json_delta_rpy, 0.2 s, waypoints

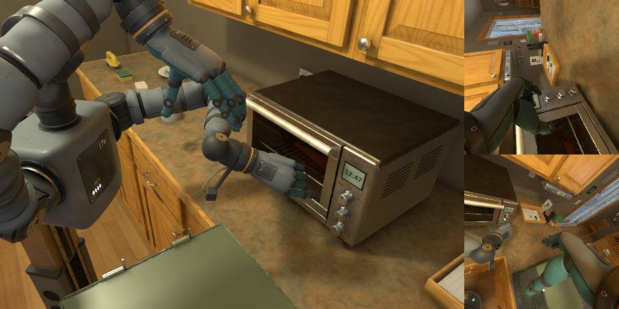R 377 -70 1386, 0 0 -100, 100 0 0, 96, tips 15 -12 123, 21 106 124, 4 106 125, -13 107 122, -28 104 102. L 548 104 1126, 54 62 -57, -78 63 -5, 46, tips 15 -5 125, 15 -89 126, 6 -44 73, -10 -40 65, -21 -39 59. Camera 513 -531 1633, -15 81 -56, 98 19 0

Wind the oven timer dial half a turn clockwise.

{"right": {"position": {"x": -0.1, "y": 0.0, "z": 0.0}}, "left": {"position": {"x": 15.6, "y": -1.7, "z": -28.1}, "rotation": {"roll": 8.5, "pitch": 0.9, "yaw": -2.9}, "grip": 0.46, "thumb": {"thumb_x": 0.0, "thumb_y": -1.0, "thumb_z": 0.0}, "index": {"index_x": 0.0, "index_y": 2.0, "index_z": 0.0}, "middle": {"middle_x": 0.0, "middle_y": 0.0, "middle_z": 0.3}, "ring": {"ring_x": 0.0, "ring_y": -0.8, "ring_z": 1.0}, "little": {"little_x": -0.3, "little_y": 0.0, "little_z": 0.4}}}
